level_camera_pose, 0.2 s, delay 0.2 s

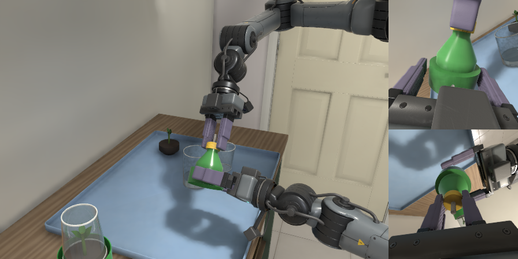R 54 376 752, -20 76 -62, 77 -27 -58, 33. L 40 436 698, -85 6 53, 44 64 63, 94. Base. Camera 590, 1 41 91, 100 -2 0
R514594438480576438577473442033 L510609425415506553544564563094 B500500500

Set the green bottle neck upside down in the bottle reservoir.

R514594438480576438577473442028 L508609426415506553544564563094
